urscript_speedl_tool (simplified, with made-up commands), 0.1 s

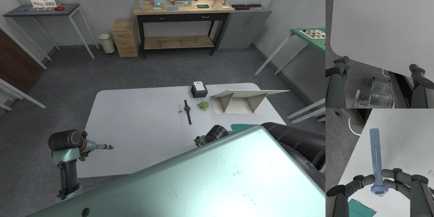R 246 714 164, 0 100 0, -62 0 79, 13, tips 0 -18 130, 12 11 131, -12 14 131. L -363 640 120, 0 100 0, 94 0 34, 126, tips 0 75 145, 12 -74 147, -12 -74 147. Base. Head -20 57. Camera 824, 0 84 54, 100 0 0

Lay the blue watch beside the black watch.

right: speedl(in_tool([-0.169, 0.151, 0.016, 0.02, 0.01, -0.60]), a=5)
right: rq_move(255)
right: set_thumb([0.000, 0.000, 0.000])
right: set_index([0.000, 0.000, 0.000])
right: set_middle([0.000, 0.000, 0.000])
left: speedl(in_tool([0.005, 0.004, 0.004, 0.00, 0.00, 0.00]), a=5)
left: rq_move(0)
left: set_thumb([0.000, 0.000, 0.000])
left: set_index([0.000, 0.000, 0.000])
left: set_middle([0.000, 0.000, 0.000])
set_base([0.000, 0.000, 0.00])
set_head([0.00, 0.00])
